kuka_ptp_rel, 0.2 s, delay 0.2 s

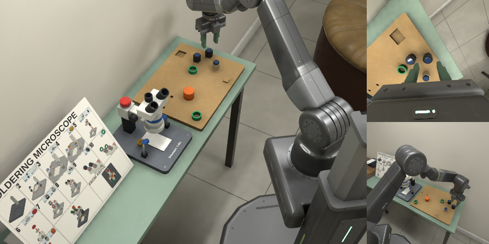R joints -27 61 57 0 62 4, 666 231 79, -1 0 -100, 39 -92 0, 46. Torso joints 417. Base. Camera -688 505 1236, 63 -8 -77, -13 -99 -1

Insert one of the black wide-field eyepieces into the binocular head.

PTP_REL {A1 -0.04, A2 0.16, A3 0.11, A4 0.00, A5 -0.26, A6 0.04}
